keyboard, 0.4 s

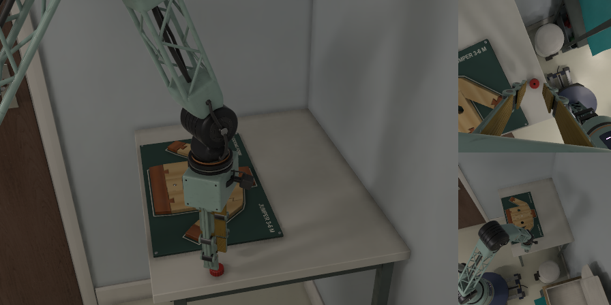R -59 837 922, -1 100 1, -32 1 -95, 48. Base. Camera 903, -2 53 85, 100 3 0

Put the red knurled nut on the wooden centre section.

> f3
